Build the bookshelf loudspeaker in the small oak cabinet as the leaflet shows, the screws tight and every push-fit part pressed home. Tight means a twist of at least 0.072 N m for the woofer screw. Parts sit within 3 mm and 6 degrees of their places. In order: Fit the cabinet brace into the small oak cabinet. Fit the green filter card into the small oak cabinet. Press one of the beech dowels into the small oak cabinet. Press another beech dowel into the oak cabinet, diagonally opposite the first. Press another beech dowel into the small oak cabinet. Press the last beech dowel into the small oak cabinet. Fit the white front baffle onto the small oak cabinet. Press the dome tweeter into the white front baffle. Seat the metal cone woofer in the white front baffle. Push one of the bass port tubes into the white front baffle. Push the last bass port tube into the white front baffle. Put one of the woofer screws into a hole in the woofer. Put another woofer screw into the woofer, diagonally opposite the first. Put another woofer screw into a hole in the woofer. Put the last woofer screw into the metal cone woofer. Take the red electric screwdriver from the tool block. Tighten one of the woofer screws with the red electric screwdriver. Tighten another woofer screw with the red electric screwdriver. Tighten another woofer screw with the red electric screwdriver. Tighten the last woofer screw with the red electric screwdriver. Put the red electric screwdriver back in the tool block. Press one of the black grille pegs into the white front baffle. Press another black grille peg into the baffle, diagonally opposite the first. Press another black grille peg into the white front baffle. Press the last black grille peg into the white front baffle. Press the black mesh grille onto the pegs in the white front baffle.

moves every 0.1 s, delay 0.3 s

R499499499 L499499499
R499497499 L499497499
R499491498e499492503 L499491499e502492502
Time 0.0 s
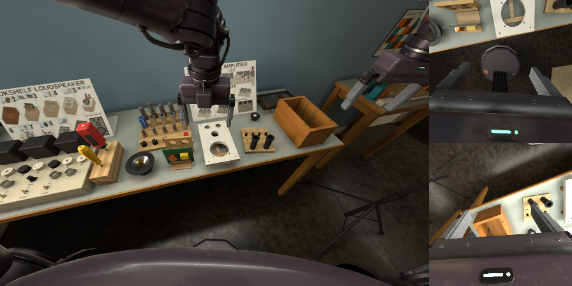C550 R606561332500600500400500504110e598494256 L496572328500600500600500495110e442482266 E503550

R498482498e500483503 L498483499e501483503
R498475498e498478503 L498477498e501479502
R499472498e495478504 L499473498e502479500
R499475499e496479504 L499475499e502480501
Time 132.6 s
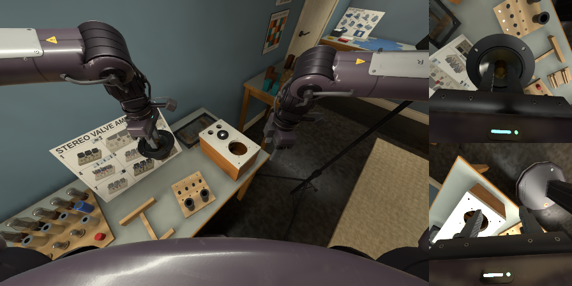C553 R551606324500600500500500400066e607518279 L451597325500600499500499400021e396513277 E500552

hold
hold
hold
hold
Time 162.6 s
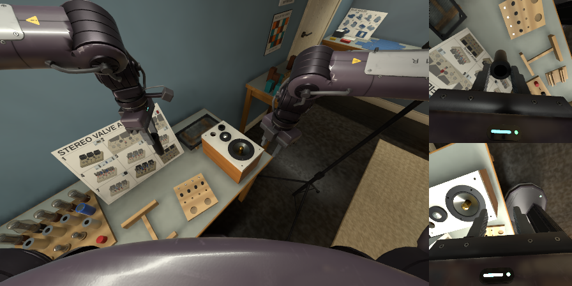C552 R550607325500600500551500414046e606518281 L450590325500600500505500400037e397506271 E500552

hold
hold
hold
L506501504
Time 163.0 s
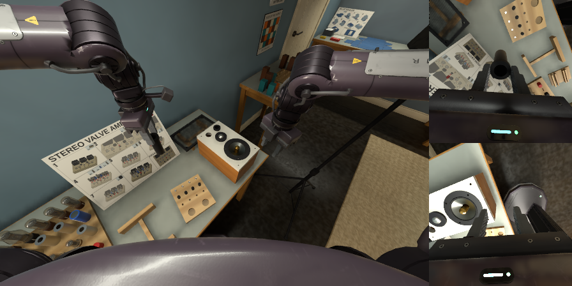C552 R551606325500600500551500414046e607518281 L450590325500600500505500400037e398506273 E500552

L512503510
L520506519500501500500
L526508525
L531510529501501500500
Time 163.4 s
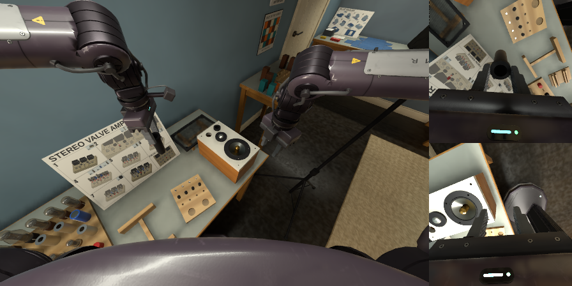C552 R551607325500600500551500414046e607518281 L452591327500600500505500400037e399506274 E500552

L533510531
L532510531501501500500
L533510531501502499500e543507525
L533511531e545510522
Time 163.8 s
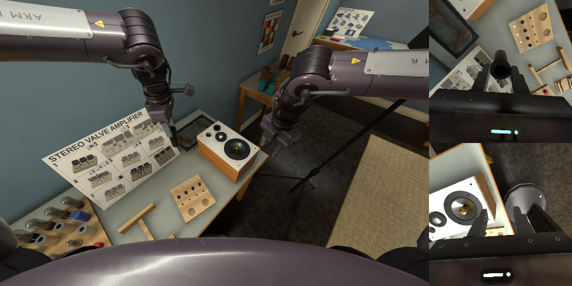C552 R550607325501600500551500414046e606518281 L464595339499600500504500400037e411506285 E500552

L532510532501501500500
L531510532500501500500
L531511531
L526517526501501500500
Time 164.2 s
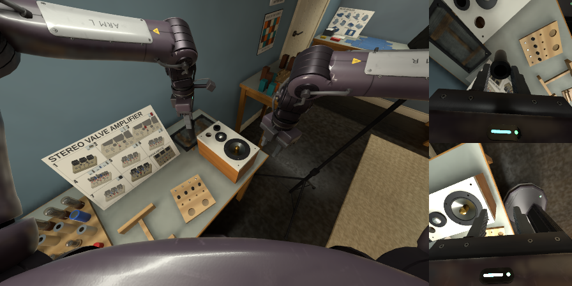C552 R550606325500600500551500414046e606518280 L480600355500600500502500400037e434511297 E500552

L520521520
L510520510501501499500
L502516502e506518507
L498508499
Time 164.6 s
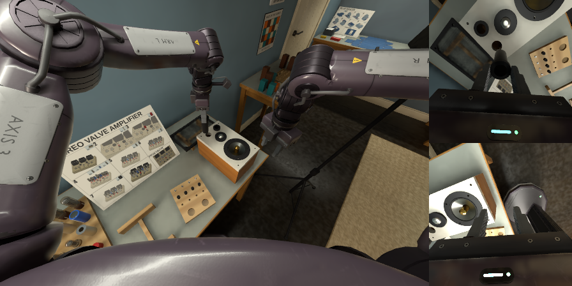C552 R550606325500600500551500414046e606518280 L491607366499600499500499400037e448518302 E500552

hold
hold
hold
hold
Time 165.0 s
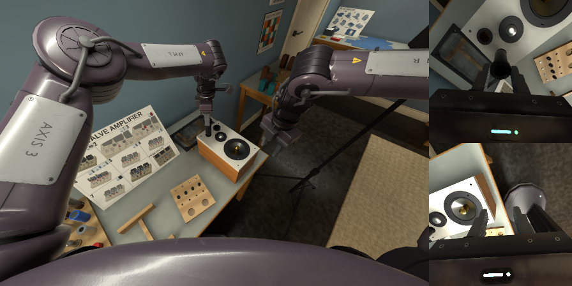C552 R550606325500600500551500414046e606518280 L493612368500600500500500400037e453524304 E500552

hold
L497499498
hold
hold
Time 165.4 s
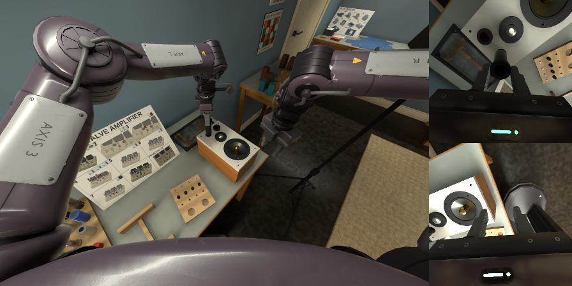C552 R550606325500600500551500414046e606518280 L493612368500600500500500400037e452524304 E500552

hold
L499500498
L499502497500500501500
L499504496
L499504497
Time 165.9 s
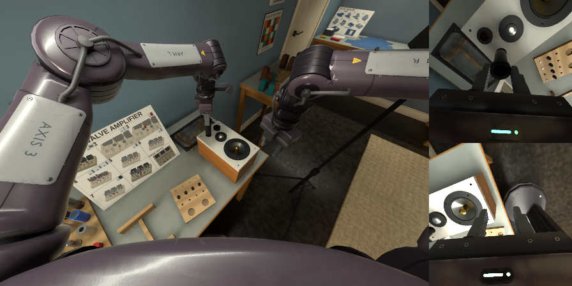C552 R550606325500600500551500414046e606518280 L493612368500600500500500400037e452524304 E500552

L498504498
L498505498
L499505498
L499503498
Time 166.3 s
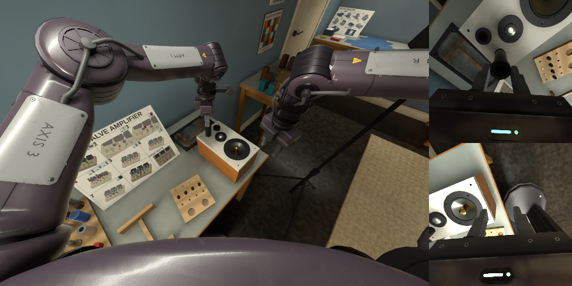C552 R550606325500600500551500414046e606518280 L493614368499600500500500400037e453525304 E500552

hold
hold
hold
L498508497
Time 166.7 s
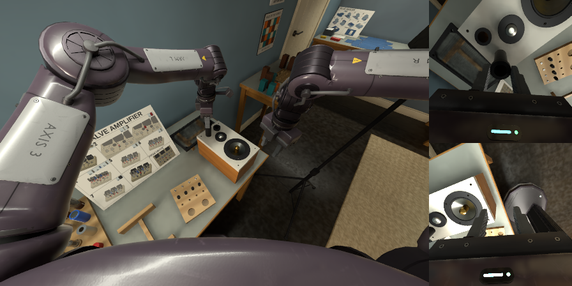C552 R550606325500600500551500414046e606518280 L493616368499600500500500400037e452526305 E500552

L498518497
L499525498
L499528498e503524506
L498527498e503525506
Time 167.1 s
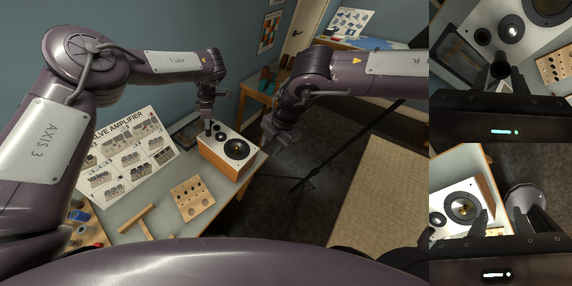C552 R550606325500600500551500414046e606518280 L493620368499600501499501400037e452528306 E500552

L498523498e504520504
L499517498e505514502
L499511498
L499509498
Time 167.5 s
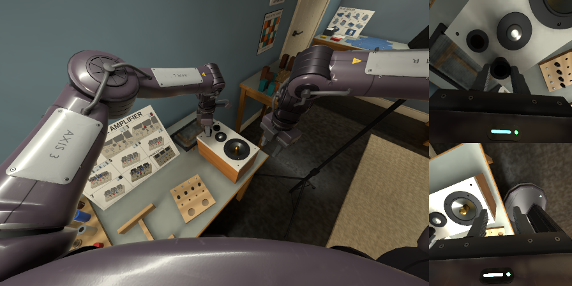C552 R550607325500600500551500414046e606518280 L493631367499600500500500400037e452535307 E500552

L499510498
L499511498
hold
hold
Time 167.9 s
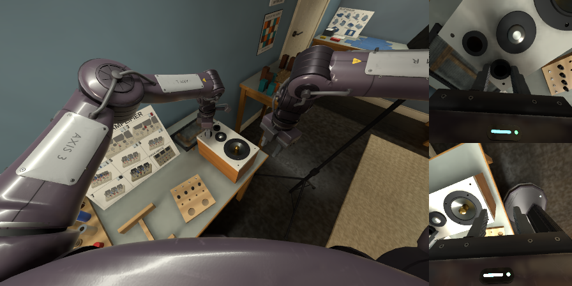C552 R550606325500600500551500414046e606518281 L493634368499600501500501400037e453538309 E500552

L498507497
L498503497
L498500498
L498498498
L498497498
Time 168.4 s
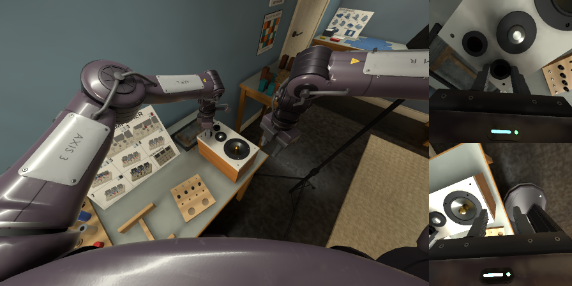C552 R550607326500600500551500414046e606518282 L493634369499600501500501400037e453539309 E500552

hold
hold
L499497498500500500510
L499497498500500500509
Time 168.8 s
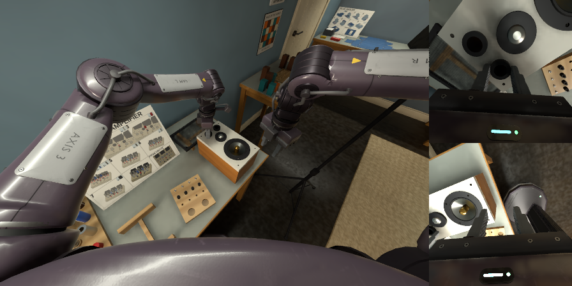C552 R550607325500600500551500414046e606518280 L493634368499600500500500400037e452538308 E500552

hold
hold
hold
L498500497
L498496498
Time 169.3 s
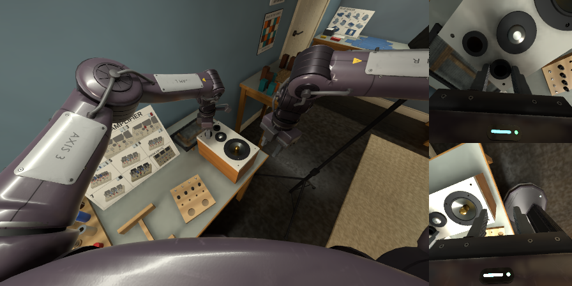C552 R550606325500600500551500414046e606518280 L493633368499600501500501400046e452538308 E500552

L498487498
L495479493500498500500
L489476482500495500497
L481481471500492500500
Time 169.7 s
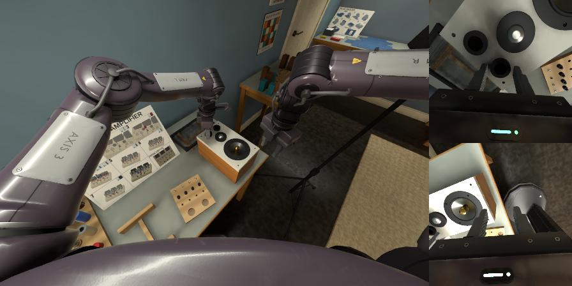C552 R550607325500600500551500414046e606518280 L493632368499600500500500400046e452537308 E500552

L475492461499490500500
L471500456499488500500
L471502455500487500493
L471502455499487500489
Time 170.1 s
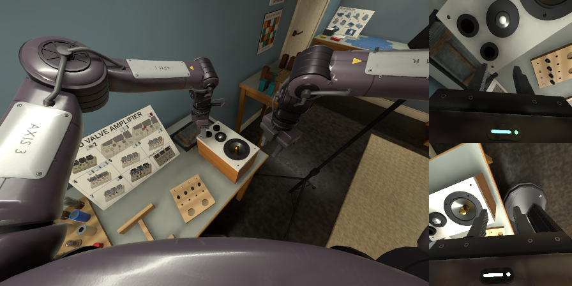C552 R550607325500600500551500414046e606518280 L487624359499600501509501400046e441530307 E500552

L472502454499488499500
L472502454499488499496e460501482
L471502454499487500500e463500480
L471504455499487500496e467504480
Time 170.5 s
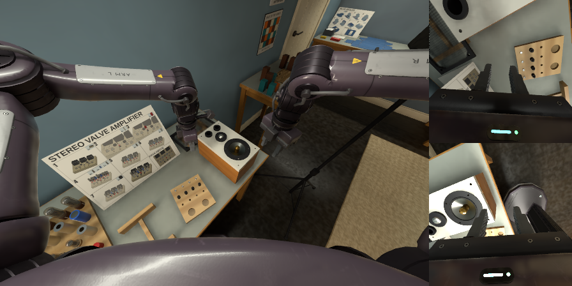C552 R551607325500600500551500414046e606518280 L475625340499600500528500404032e420529302 E500552

L472507457500488500500
L475515461500490500497
L481527469499492500500
L488536479499494500500
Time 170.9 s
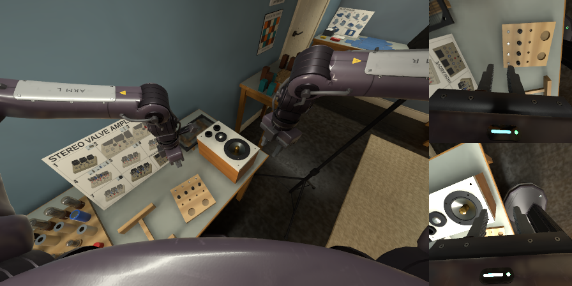C552 R551607325500600500551500414046e606518281 L463626320500600500546500411024e402530293 E500552

L494541489e500519505
L498542496500499501500e507517511
L500542499
L500536499
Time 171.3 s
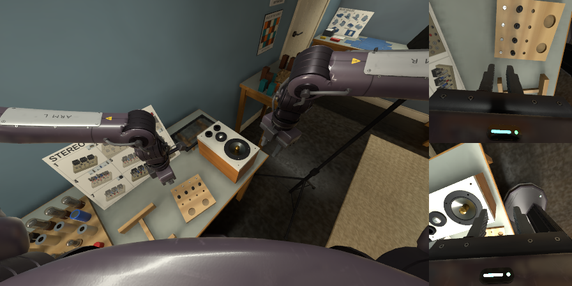C552 R551607326500600500551500414046e607518281 L455642309500600500555500417021e393539288 E500552

Re499500501 L500526498e501522502
L500515498e499518500
Le499509500
L500500500
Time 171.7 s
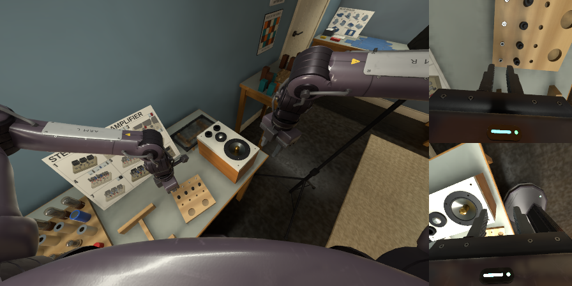C552 R550607325500600500551500414046e606518281 L455656308499600499556500417021e396546291 E500552

L500499500
hold
hold
hold
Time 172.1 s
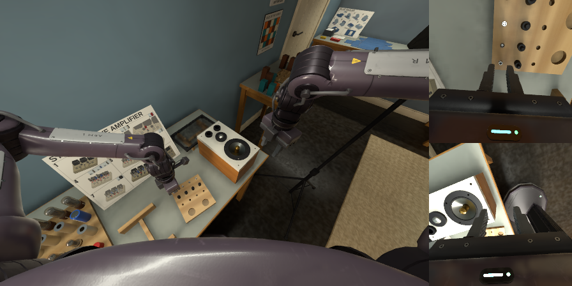C552 R551607325500600500551500414046e606518281 L455659308499600500556500417021e395551291 E500552

L501499500
hold
hold
hold
L500507499
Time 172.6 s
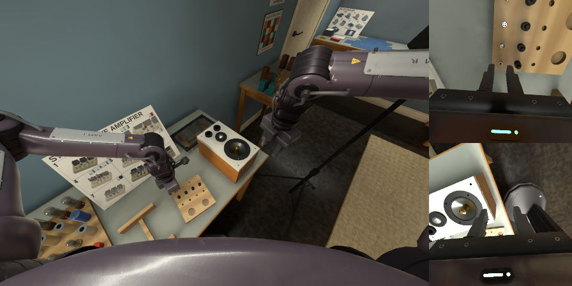C552 R551607325500600500551500414046e606518281 L455659309499600500556500417021e395551291 E500552

L500515499500500499500
L500517499
L500513499
L500507499
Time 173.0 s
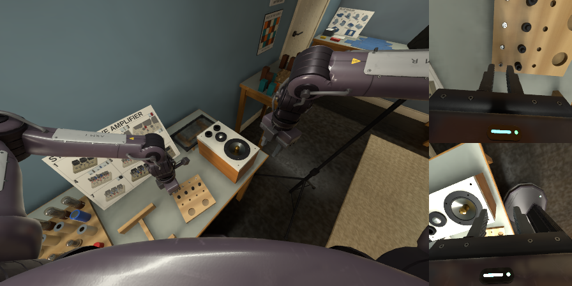C552 R551607325500600500551500414046e606518281 L455661309500600500556500417021e396551292 E500552

L500502499
hold
L500499498500500500479
hold
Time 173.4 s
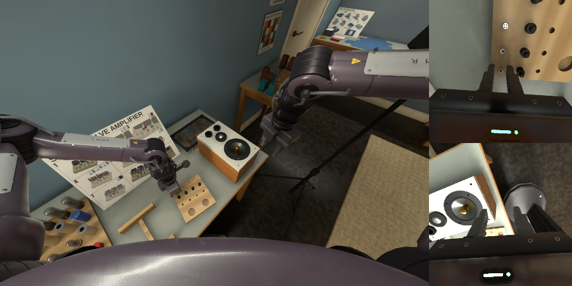C552 R551607325500600500551500414046e606518281 L455666309500600500556500417021e396555292 E500552

hold
hold
hold
hold
R498500499 L500499499
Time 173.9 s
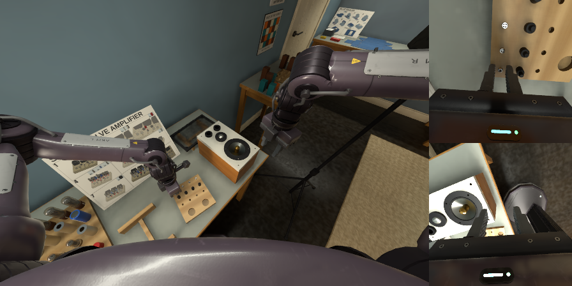C552 R551607325500600500551500414046e606518281 L455666308500600500556499417011e396555292 E500552

R491503498 L500492499
R481506498500500500495 L500483499
R468511498500499500500 L500471500e497484498
R458515498500499500491 L500460500e496477496
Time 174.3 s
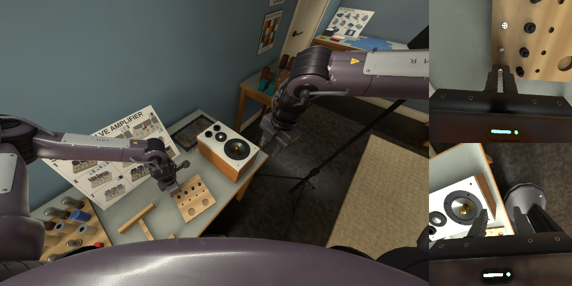C552 R550607325500600500551500414046e606518281 L455666308500600499556499417008e396555292 E500552

R452517497500499500500 L499452499
R450518497501499500496 L497448500
R450519497501499501500 L491449503
R450518497500499501497e456509522 L484452507e488477481
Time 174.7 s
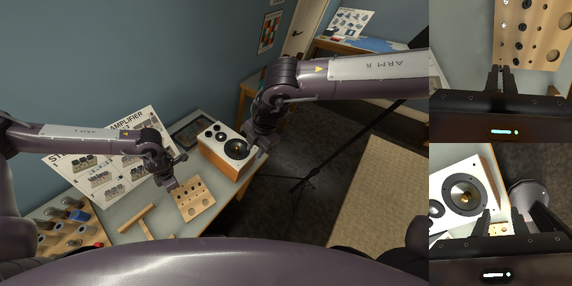C552 R535613325501600499552499415037e597518289 L456651309500600500556500417008e394548290 E500552

R450518497500499501500 L475457512e488475478
R451518498501499500496 L467463516e487479476
R451518498501498500500 L464467518e489481476
R451519498500498501497 L463468518e492484479
